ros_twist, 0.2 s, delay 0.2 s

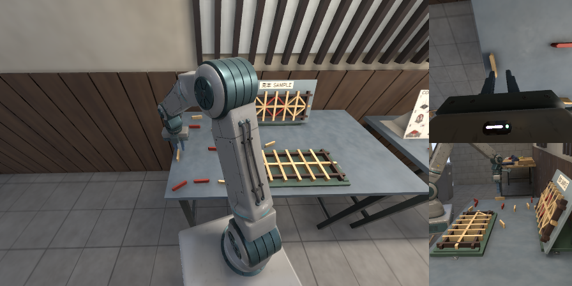R 513 156 74, -1 0 -100, -26 -97 1, 24. Base. Camera 0 128 622, 66 -19 -73, -28 -96 0

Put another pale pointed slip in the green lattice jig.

twist: {linear: {x: 0.001, y: 0.005, z: -0.001}, angular: {x: -0.01, y: 0.01, z: 0.04}}
gripper: {position: 0.024}
cmd_vel: {linear: {x: 0.000, y: 0.000}, angular: {z: 0.00}}
